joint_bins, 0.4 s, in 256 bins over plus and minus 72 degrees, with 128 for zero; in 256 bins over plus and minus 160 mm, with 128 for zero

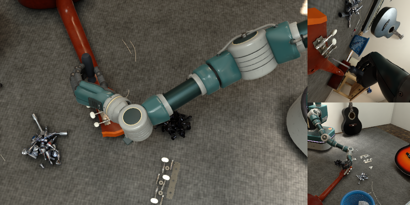R joints 44 28 -29 38 140 73 -163, 587 -572 142, -48 -84 -25, 87 -49 -5, 18, tips 3 28 123, 21 60 125, 3 63 126, -13 64 123, -28 60 109. Torso joints 9. Camera 823 -86 1004, -34 -33 -88, -80 60 8

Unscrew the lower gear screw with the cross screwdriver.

100 151 126 172 135 106 129 9 128 128 128 128 128 128 128 128 128 128 128 128 128 128 128 128
